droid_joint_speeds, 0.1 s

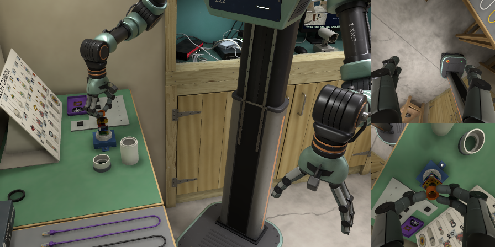R joints -17 40 108 39 -85 7, 345 -399 960, 2 1 -100, 100 7 3, 16, tips 0 -20 129, 12 13 131, -12 13 131. L joints 18 27 96 29 -114 93, 489 382 1089, 0 0 -100, 0 -100 0, 126, tips 0 75 145, 12 -74 147, -12 -74 147. Torso joints 931. Base. Camera 1090 475 1627, -70 -48 -53, -58 82 3

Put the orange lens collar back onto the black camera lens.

[-0.05, -0.10, 0.08, -0.26, 0.04, 0.03, 0.99, 0.000, 0.000, 0.000, 0.000, 0.000, 0.000, 0.000, 0.000, 0.000, 0.00, 0.00, 0.00, 0.01, 0.00, 0.00, 0.00, 0.000, 0.000, 0.000, 0.000, 0.000, 0.000, 0.000, 0.000, 0.000, 0.000, 0.000, 0.000, 0.00]
